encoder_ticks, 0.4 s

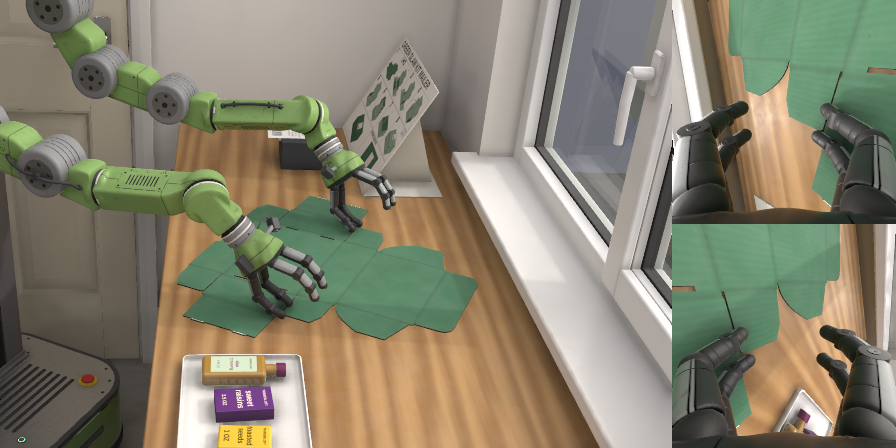R joints -5 32 33 33 23 -62 23, 820 -114 46, 69 14 -71, 72 -12 68, 79, tips 18 -47 147, 18 48 147, -18 48 147, -18 -44 147. L joints 10 32 34 33 35 -65 9, 813 267 47, 70 -12 -70, -72 -14 -68, 80, tips 18 48 147, 18 -48 147, -18 -48 147, -18 43 147. Torso joints 616. Base. Camera 1379 -1428 954, -31 83 -47, 92 39 7
1994,2410,2424,2421,2309,1347,2310,79,18,-47,147,18,48,147,-18,48,147,-18,-44,147,2164,2407,2430,2421,2447,1307,2146,80,18,48,147,18,-48,147,-18,-48,147,-18,43,147,616,0,0,2048

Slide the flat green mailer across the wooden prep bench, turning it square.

2041,2382,2470,2423,2476,1210,2175,80,18,-47,147,18,48,147,-18,48,147,-18,-52,147,2126,2083,2677,2606,2376,1142,2396,80,18,48,147,18,-48,147,-18,-48,147,-18,54,147,616,0,0,2048
